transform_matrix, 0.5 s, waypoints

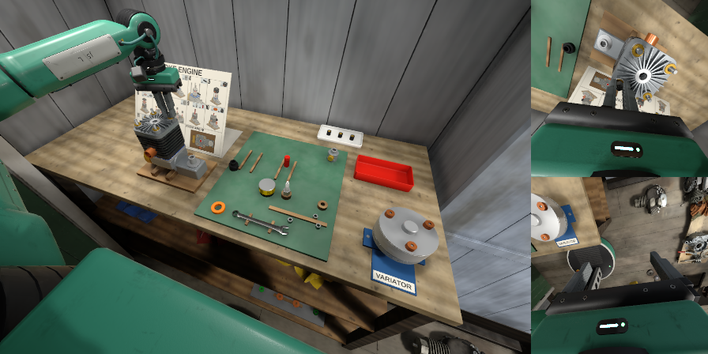R 397 -423 254, 0 0 -100, 0 -100 0, 110. L 557 513 218, -1 -1 -100, -29 96 0, 12. Base. Head 22 46. Camera 127 29 548, 64 26 -73, 37 -93 0
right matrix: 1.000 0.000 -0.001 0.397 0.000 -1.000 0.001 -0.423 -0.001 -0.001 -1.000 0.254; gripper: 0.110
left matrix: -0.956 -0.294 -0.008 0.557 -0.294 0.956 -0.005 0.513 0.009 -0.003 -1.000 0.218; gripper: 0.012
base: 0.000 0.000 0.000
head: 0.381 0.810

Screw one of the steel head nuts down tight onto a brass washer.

right matrix: 1.000 0.000 0.000 0.397 0.000 -1.000 0.001 -0.423 0.000 -0.001 -1.000 0.254
left matrix: -1.000 0.006 -0.004 0.558 0.006 1.000 -0.013 0.513 0.004 -0.013 -1.000 0.217; gripper: 0.027
head: 0.379 0.810
